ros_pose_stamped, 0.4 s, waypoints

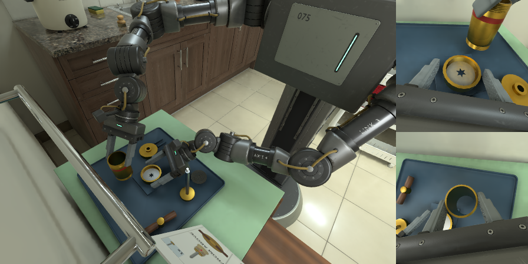R 682 -239 114, 52 23 -82, 42 -91 1, 57. L 612 -181 32, 83 -33 -46, -37 -93 0, 82. Base. Camera 767 173 590, -51 -50 -70, -73 68 4
right_pose: {position: {x: 0.6815, y: -0.2392, z: 0.1136}, orientation: {x: -0.932, y: -0.207, z: -0.291, w: 0.061}}
right_gripper: {position: 0.0566}
left_pose: {position: {x: 0.6121, y: -0.1807, z: 0.0324}, orientation: {x: 0.837, y: -0.163, z: 0.512, w: 0.098}}
left_gripper: {position: 0.0820}
base: {forward: 0.0000, left: 0.0000, turn_left: 0.000}

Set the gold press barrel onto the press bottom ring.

right_pose: {position: {x: 0.6336, y: -0.2025, z: 0.1323}, orientation: {x: -0.878, y: -0.372, z: -0.276, w: 0.119}}
right_gripper: {position: 0.0451}
left_pose: {position: {x: 0.6153, y: -0.1826, z: 0.0311}, orientation: {x: 0.838, y: -0.161, z: 0.512, w: 0.097}}
base: {forward: 0.0001, left: 0.0000, turn_left: 0.000}
